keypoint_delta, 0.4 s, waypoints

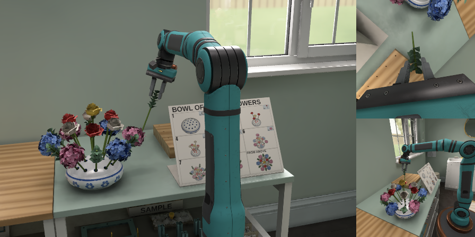R -97 389 1553, -28 96 3, -93 -28 26, 28. Base. Camera 1423, 0 30 95, 100 1 0

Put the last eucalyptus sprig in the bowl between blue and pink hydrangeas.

R429528422475495483484491477 B500500500
